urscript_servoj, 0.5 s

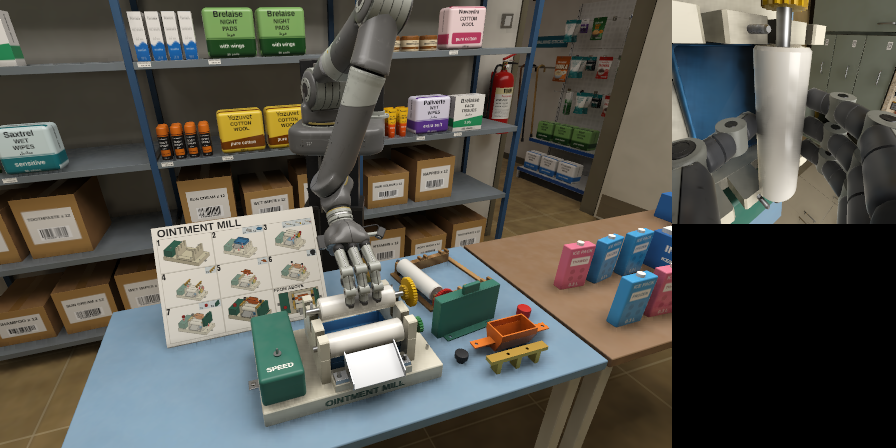R joints -34 56 -23 130 -2 -62 40, 586 144 172, 65 29 -70, 65 28 71, 42, tips 0 -37 175, 30 28 178, 0 28 178, -30 28 178. Torso joints 969. Base. Camera 1247 193 664, -89 -13 -43, -13 99 -3
servoj([-0.6017, 0.9762, -0.3999, 2.2772, -0.0364, -1.0809, 0.7030])
rq_move(185)
set_thumb([0.000, -0.037, 0.175])
set_index([0.030, 0.028, 0.178])
set_middle([0.000, 0.028, 0.178])
set_ring([-0.030, 0.028, 0.178])
set_torso([0.969])
set_base([0.000, 0.000, 0.0000])

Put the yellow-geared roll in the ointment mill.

servoj([-0.5969, 1.0038, -0.4033, 2.2627, -0.0424, -1.1073, 0.7241])
rq_move(209)
set_thumb([0.000, -0.006, 0.164])
set_index([0.030, 0.012, 0.173])
set_middle([0.000, 0.011, 0.173])
set_ring([-0.030, 0.011, 0.173])
